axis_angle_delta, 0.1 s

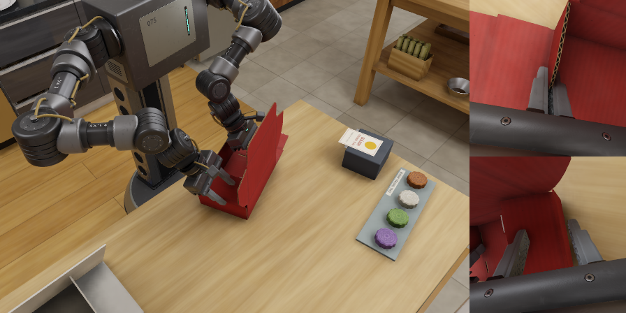R 590 -261 105, 41 37 -83, 28 -92 -27, 50. L 524 -42 18, 49 15 -86, 30 -95 0, 3. Base. Camera 1062 -726 938, -47 50 -73, 76 65 -3

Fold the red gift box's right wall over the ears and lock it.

right position: 0.6 0.9 -2.4; rotation: -0.72 -0.68 -0.14 3.6; gripper: 5.0
left position: 0.2 -0.1 -1.0; rotation: -0.31 0.85 -0.43 0.8; gripper: 0.5
base: 0.0 0.0 0.0
